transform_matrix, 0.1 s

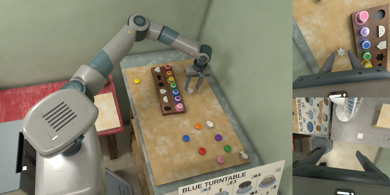R 344 -494 1341, 0 0 -100, 0 -100 0, 128. L 672 388 914, 0 0 -100, -99 15 0, 55. Base. Camera 167 -302 1888, 19 56 -81, 97 -24 6
right matrix: 1.000 0.000 -0.002 0.344 0.000 -1.000 0.001 -0.494 -0.002 -0.001 -1.000 1.341; gripper: 0.128
left matrix: -0.148 -0.989 -0.002 0.672 -0.989 0.148 0.001 0.388 -0.001 0.003 -1.000 0.914; gripper: 0.055
base: 0.000 0.000 0.000

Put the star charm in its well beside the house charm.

right matrix: 1.000 0.000 -0.001 0.344 0.000 -1.000 0.001 -0.495 -0.001 -0.001 -1.000 1.340
left matrix: -0.148 -0.989 -0.001 0.671 -0.989 0.148 0.002 0.388 -0.002 0.002 -1.000 0.913
